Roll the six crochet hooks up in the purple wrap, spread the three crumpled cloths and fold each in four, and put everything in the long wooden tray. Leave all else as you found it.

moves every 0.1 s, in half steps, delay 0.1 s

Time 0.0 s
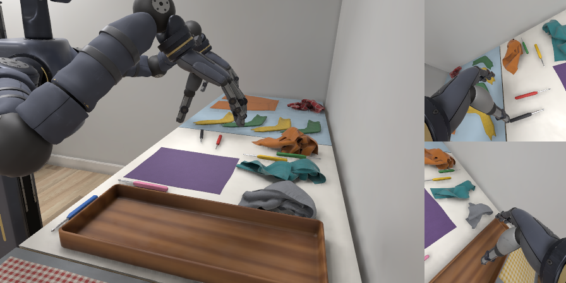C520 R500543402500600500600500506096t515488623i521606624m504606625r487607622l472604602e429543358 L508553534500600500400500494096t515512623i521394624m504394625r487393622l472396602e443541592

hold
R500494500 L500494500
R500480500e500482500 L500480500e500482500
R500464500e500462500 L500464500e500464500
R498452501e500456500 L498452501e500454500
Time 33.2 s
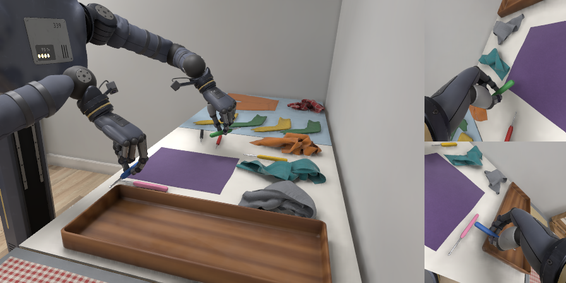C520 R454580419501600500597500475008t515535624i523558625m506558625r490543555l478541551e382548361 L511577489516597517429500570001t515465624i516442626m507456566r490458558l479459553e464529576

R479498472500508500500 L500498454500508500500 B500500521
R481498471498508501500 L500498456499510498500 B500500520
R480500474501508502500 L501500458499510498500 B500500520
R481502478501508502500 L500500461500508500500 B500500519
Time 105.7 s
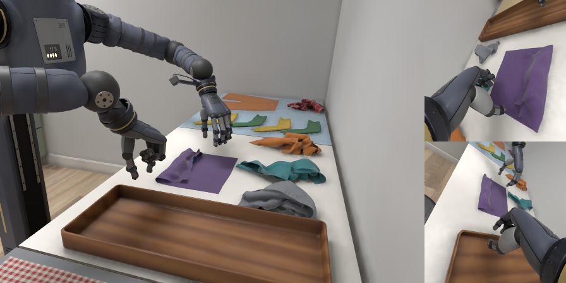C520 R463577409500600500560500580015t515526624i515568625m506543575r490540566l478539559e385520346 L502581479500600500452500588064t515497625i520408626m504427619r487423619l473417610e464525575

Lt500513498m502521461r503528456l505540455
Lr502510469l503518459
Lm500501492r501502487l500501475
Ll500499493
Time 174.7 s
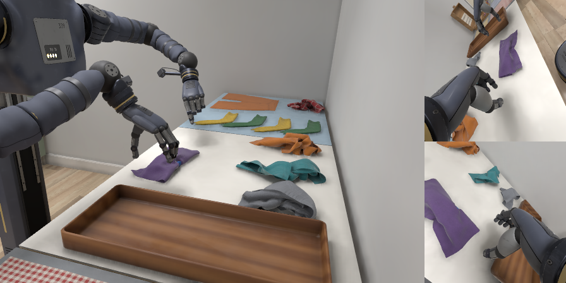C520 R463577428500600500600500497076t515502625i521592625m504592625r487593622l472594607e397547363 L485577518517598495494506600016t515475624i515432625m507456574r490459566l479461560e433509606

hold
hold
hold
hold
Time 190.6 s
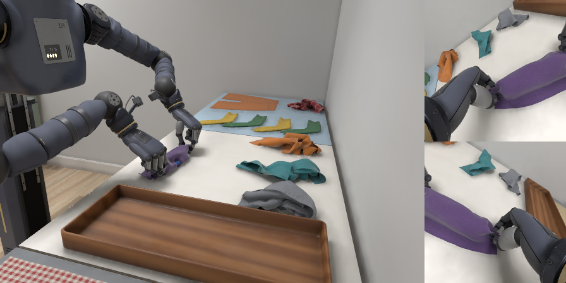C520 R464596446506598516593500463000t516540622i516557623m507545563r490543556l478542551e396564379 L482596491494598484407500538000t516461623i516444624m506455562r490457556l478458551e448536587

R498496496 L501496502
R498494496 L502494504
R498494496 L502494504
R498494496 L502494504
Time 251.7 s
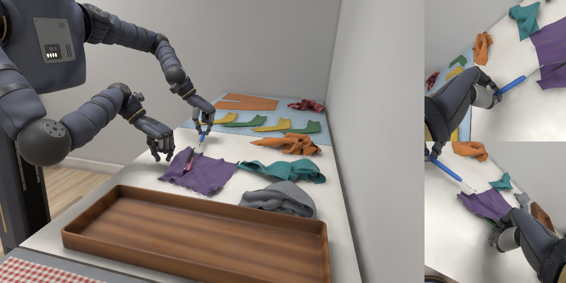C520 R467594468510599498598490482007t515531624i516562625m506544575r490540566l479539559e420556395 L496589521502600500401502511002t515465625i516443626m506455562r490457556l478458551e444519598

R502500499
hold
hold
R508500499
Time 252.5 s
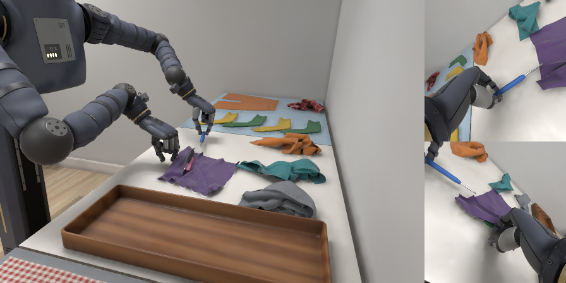C520 R471593468510600498598490482007t515531624i516562625m506544575r490540566l479539559e420555395 L496589521502600500401502511002t516465625i516443626m506455562r490457556l478458551e444519598

R515500500
R509504500
R504508498
hold
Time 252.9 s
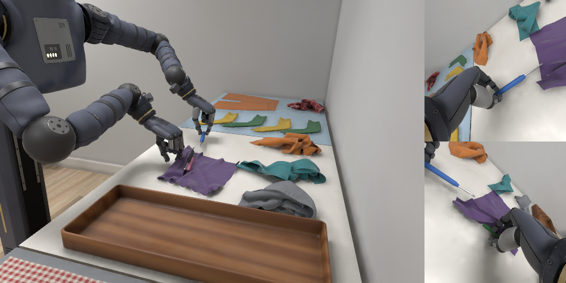C520 R473594468510599498598490482006t515531624i516561625m506544575r490540566l479539559e421555395 L496589521502600500401502511002t516465625i516443626m506455562r490457556l478458551e444519598

R497506499
R494506501500500500500
R489506500
R487506499i499502501
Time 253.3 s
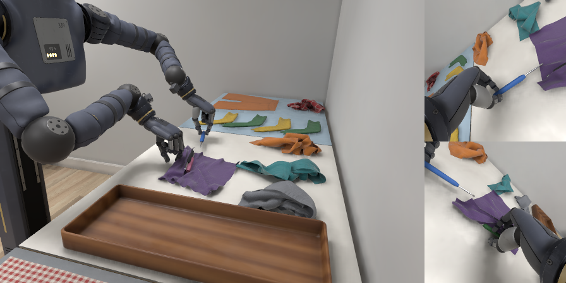C520 R473594468511599498598489482006t515531624i516562625m506544575r490540566l479539559e420556395 L496589521502600500401502511002t516465625i516443626m506455562r490457556l478458551e444519598

R485506500
R485504500 Lt501484495
R485502500
R487500501e501498497
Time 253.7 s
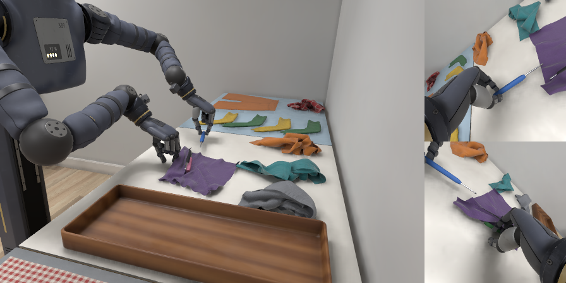C520 R470595468510599498598489482007t515531624i515563626m506544575r490540566l479539559e419557395 L496589521502600500401502511002t516465625i516443626m506455562r490457556l478458551e444519598

R487500501i500499499
hold
hold
hold
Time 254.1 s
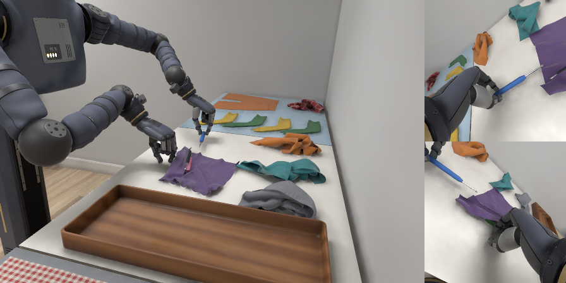C520 R468595468510599498598489482006t515531624i515562625m506544575r490540566l479539559e419556395 L496589521502600500401502511002t516465625i516443626m506455562r490457556l478458551e444519598

R496492495501502502500
R492486491501504502500
R491484484501504502500
R491484480501504502500t500499500i500502500 L500500496
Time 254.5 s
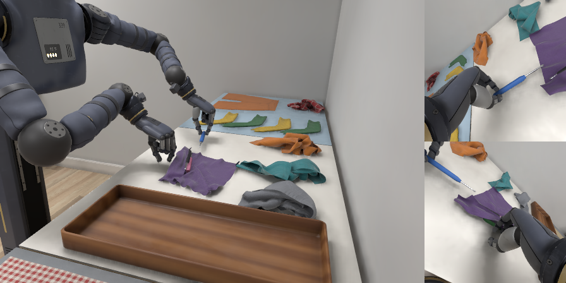C520 R466593467509600498598490480006t515531624i515562625m506544575r490540566l479539559e419556393 L496589521502600500401502511002t516465625i516443626m506455562r490457556l478458551e444519598

R492486473499508503500 L508496473500504500500e522504481
R492488466500508504500t500498500i500503500 L514494448500510500500
R492488458502508504500 L515494434500512500500
R492488447502510504500t500497500i499503500 L512494433500510500500
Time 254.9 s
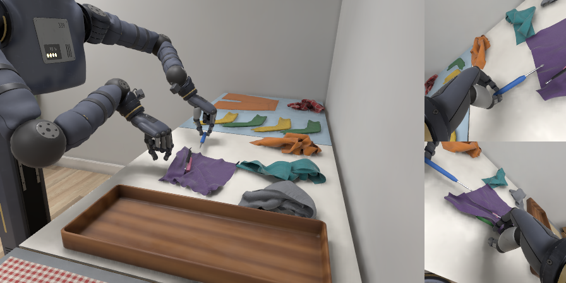C520 R465590460507600498597493475009t515530624i516564625m506544575r490540566l479539559e416555388 L498589514502600499401502516002t516465625i516443626m506455562r490457556l478458551e450522592

R491488440502510504500t500498500e480484454 L511494436500510500500
R493488433501510502500t500497500i499503500e477480447 L509496437500510500500
R493490424501510502500e468480442 L507500436500510500500
R493490424500508504500 L503502431499510498500
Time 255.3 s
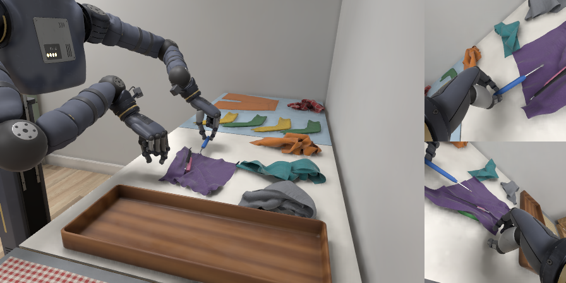C520 R463587447505600499595495468013t515527624i515566625m506544575r490540566l479539559e411552377 L500588499501600500403501523002t516465625i516443626m506455562r490457556l478458551e458526582

R497494453 L501504428499510498500
R500498485 L499504428500508500500
L499506433500508500500e530514443
L499508437500510500500
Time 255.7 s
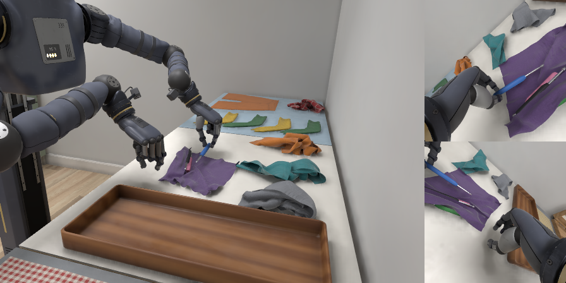C520 R462586438503600499594497465014t515526624i515567625m506544575r490540566l479539559e408550373 L500589484501600499405502530002t516465625i516443626m506455562r490457556l478458551e465531570

L499508448500510500500
L498508461499508498500
L498508475
L497510484500502500500
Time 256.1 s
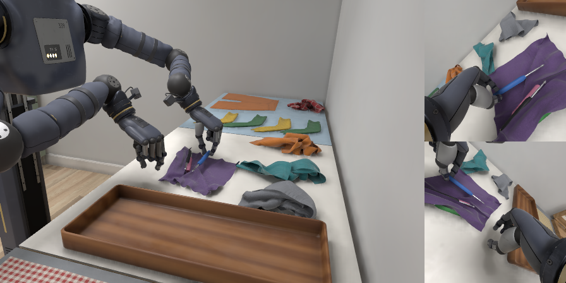C520 R462586438503600499594497465014t515526624i515567625m506544575r490540566l479539559e408550373 L500591473502600499407502536002t516465625i516443626m506455562r490457556l478458551e467533563

L498512490
L498514490
L499516492
L498516496
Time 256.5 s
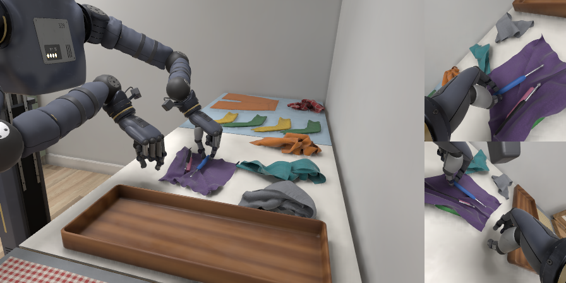C520 R462586438503600498594496465014t515526624i515567625m506544575r490540566l479539559e408550373 L500594471502600500407502537002t516465625i516443626m506455562r490457556l478458551e467535560

hold
L500502500
hold
hold
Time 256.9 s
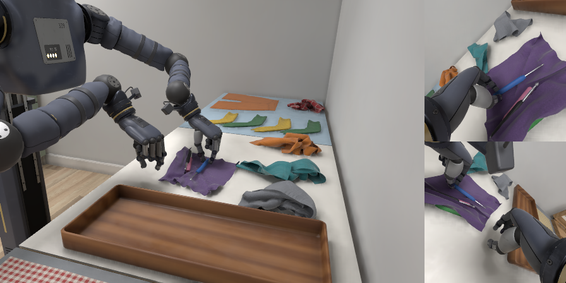C520 R462586438503600498594496465014t515526624i515567625m506544575r490540566l479539559e408550373 L500595471502600499407502537002t516465625i516443626m506455562r490457556l478458551e467536560

hold
hold
L500500500t501485495i502514495m500500501l500500501
L500502500t500492497i501507497m500502504r500502504l501501503
Lt500500499i500498499m500500506r500503508l501502507
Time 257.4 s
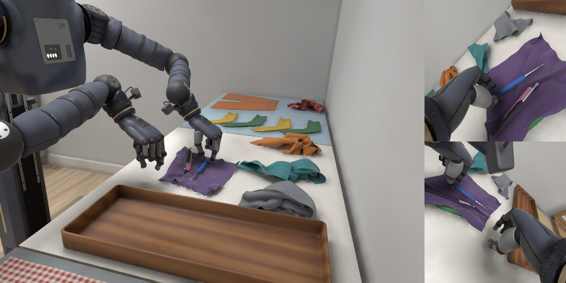C520 R462586438503600498594496465014t515526624i515567625m506544575r490540566l479539559e408550373 L500596471502600499407502537002t515466625i516442626m506456565r490458558l478459553e467536560

Lt500503500i500495500m500501506r500502506l501502505
Lt500503500m500500504
Lt500503500i499497500r500500502l500500502
Lm500500502r500500502
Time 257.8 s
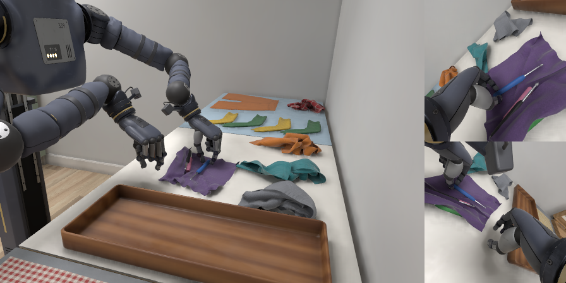C520 R462586438503600498594496465014t515526624i515567625m506544575r490540566l479539559e408550373 L500596471502600499407502537007t515469624i516438625m506456570r490460564l478461558e467536560

L500498500t500501500m500500502
L500488500m500500502r500500502l500500501
L501476502m500500502
L499472503m500500502l501500501
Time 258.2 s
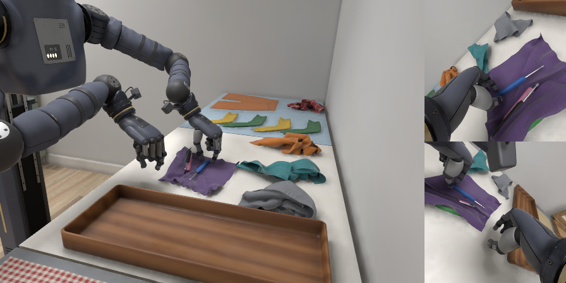C520 R462586438503600498594496465014t515526624i515567625m506544575r490540566l479539559e408550373 L500592471502600499407502536008t515470624i515437625m506456572r490460566l478461559e467535560

L498474505t500502500i500498500m500500502
L493476514500496500500e501484513
L487478525500494500500t500503500i500497500
L477478538499494498500
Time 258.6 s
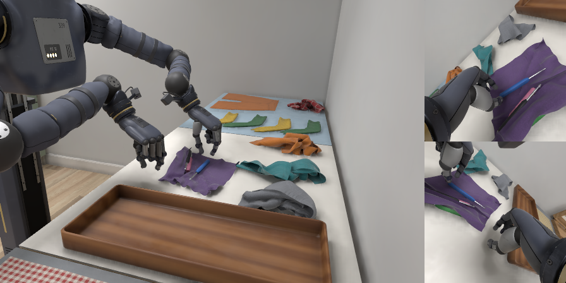C520 R462586438503600498594496465014t515526624i515567625m506544575r490540566l479539559e408550373 L498588474502600499406502534011t515471624i515435625m506456574r490460566l479461559e467532563

L468480551499492498500t500503500i500497500
L465484555500492500500
L468490551500492500500t500503500i500497500
L470496546
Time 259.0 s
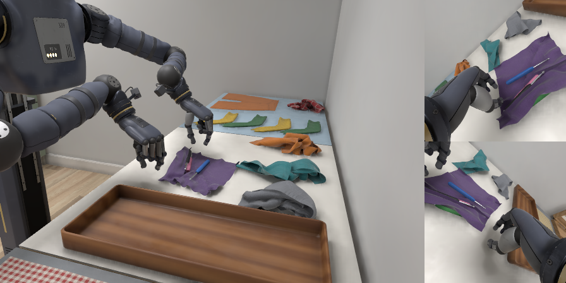C520 R462586438503600498594496465014t515526624i515567625m506544575r490540566l479539559e408550373 L491584485503600499404503529015t515474624i515432625m506456574r490460566l479461559e462530574

L471500539t500503500i499497500
L474504535
L475506533t500503500i500497500e481488532
L477510532e481488530
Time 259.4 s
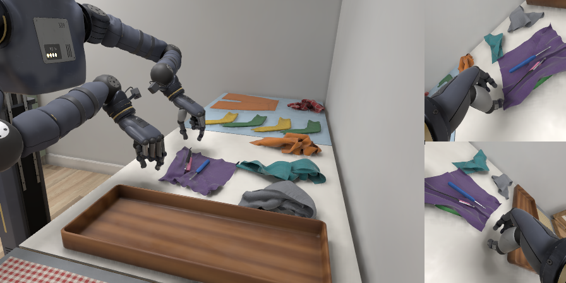C520 R462586438503600498594497465014t515526624i515567625m506544575r490540566l479539559e408550373 L485585493503600499404503528020t515477624i515429625m506456574r490460566l479461559e458528582

L480512529e481492526
L486508517
hold
hold
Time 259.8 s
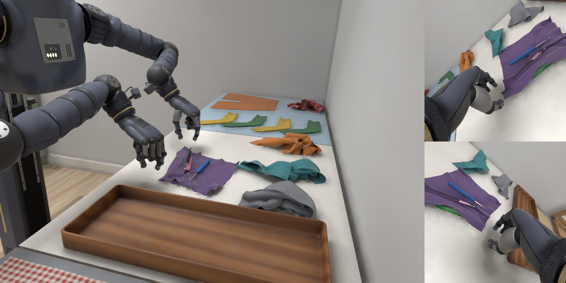C520 R462586438503600498594496465014t515526624i515567625m506544575r490540566l479539559e408550373 L482586497503600499404503528022t515478624i515428625m506456574r490460566l479461559e455527585

hold
hold
L500500500
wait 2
L499514498
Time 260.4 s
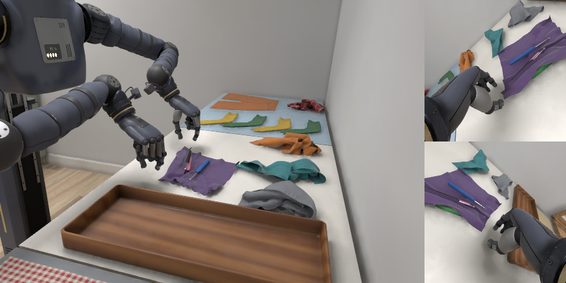C520 R462586438503600498594496465014t515526624i515567625m506544575r490540566l479539559e408550373 L483587497503600499404503528022t515478624i515428625m506456574r490460566l479461559e455527585

L498530496
L498532496
L499526498t501499500i500501500
L500518500
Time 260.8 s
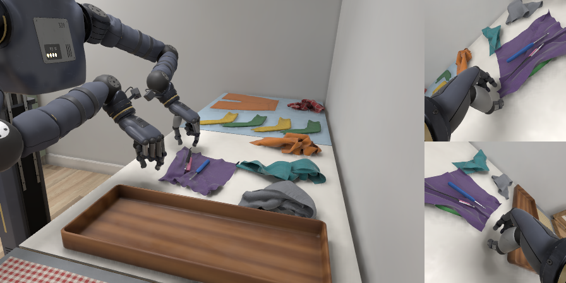C520 R462586438503600498594496465014t515526624i515567625m506544575r490540566l479539559e408550373 L482593496503600499404503528021t515478624i515428625m506456574r490460566l479461559e454530584

L500514500t500499500
hold
hold
hold
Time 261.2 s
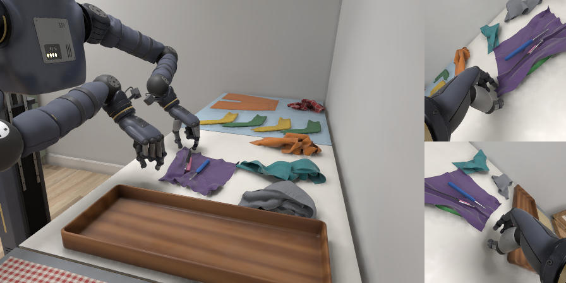C520 R462586438503600498594496465014t515526624i515567625m506544575r490540566l479539559e408550373 L482594496503600499404503528020t515477624i515429625m506456574r490460566l479461559e454531584

L500500500t500498500i500502500
Lt501492499i501507499m500500499r500500499l500500499
Lt500498500i500502500m499500500r501500500l500501500
Lt500492498i500508498m500500499r500500498l500500499
Lt499501500i499498500m500500501r500500501l500500501
Lt500496499i500504499m501500500r500500499l500499500
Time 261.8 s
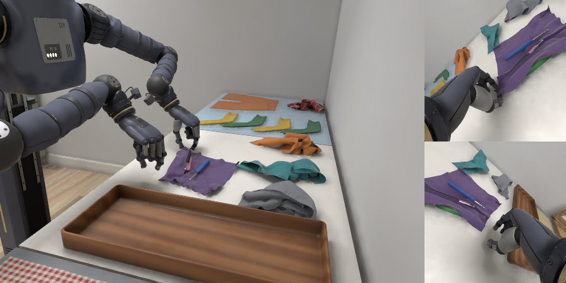C520 R462586438503600498594496465014t515526624i515567625m506544575r490540566l479539559e408550373 L482594496503600499404503528011t515471623i516435624m506456573r490460565l479461559e454531584

Lt501492498i501508498m500500497r500500498l500500498
Lt501485496i502515496r500500497
Lr500500497l501500497
Lt501491498i501508498m500500497r500500497l501499498
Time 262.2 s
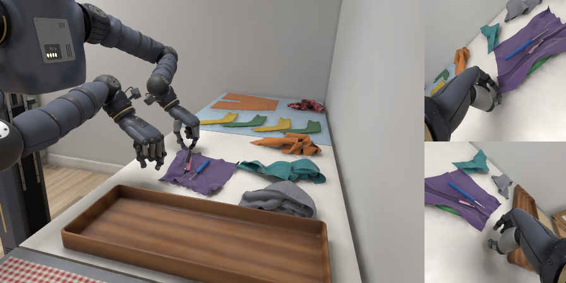C520 R462586438503600498594496465014t515526624i515567625m506544575r490540566l479539559e408550373 L482594496503600499404503528000t516461621i517445622m506456571r490460563l479461557e454531584

Lm500500497r500500497l501499498
Lt501494499i501505499m500500497r500500497l500500498
Lt501493498i501507498m500500497r500500497l500500498
Lt501492498i501508498m500500497l500500498
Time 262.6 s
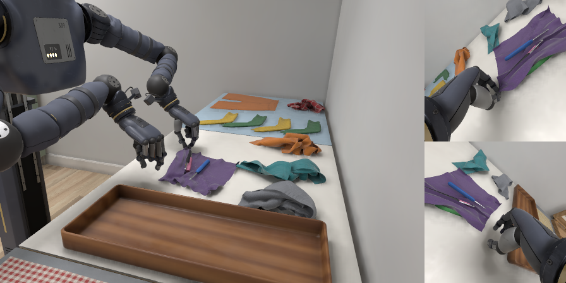C520 R462586438503600498594496465014t515526624i515567625m506544575r490540566l479539559e408550373 L482594496503600499404503528000t516459621i517445622m506456567r490460560l479460554e454531584

Lm500500497r500499498l500499498
Lt500491497i501509497m500500497r500499498l500499498
Lt501490497m500499498
Li502510496r499499499l500499499
